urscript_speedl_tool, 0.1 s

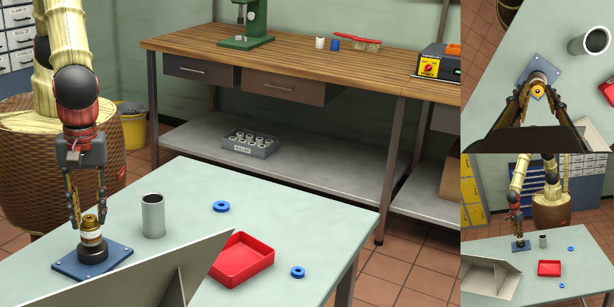R -281 586 954, 0 100 0, 99 0 12, 37. Camera 704, 1 42 91, 100 -2 0

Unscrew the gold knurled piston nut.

speedl(in_tool([0.000, -0.001, -0.003, 0.01, 0.01, 1.76]), a=5)
rq_move(183)
